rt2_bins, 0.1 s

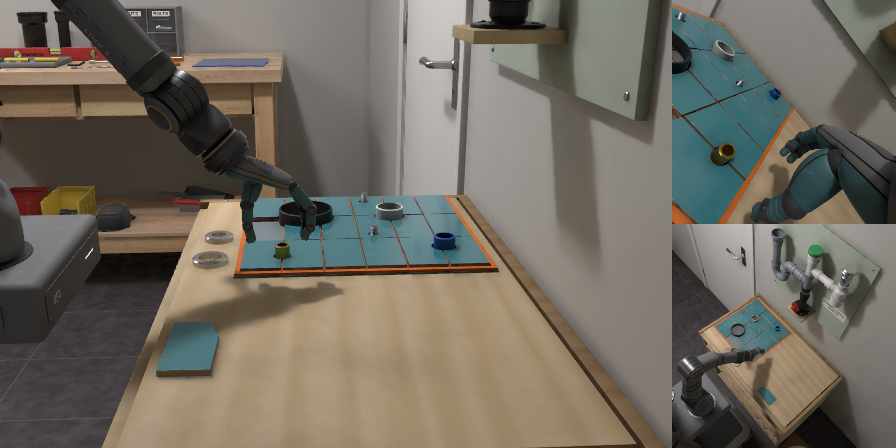R 456 25 82, 8 -3 -100, 100 -2 9, 59, tips 13 3 105, 18 75 105, 4 76 105. Base. Camera 482 -928 406, 5 95 -31, 100 -6 0

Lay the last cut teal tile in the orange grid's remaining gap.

0 128 121 128 128 129 128 66 128 128 128 128 128 128 128 128 128 128 128 128
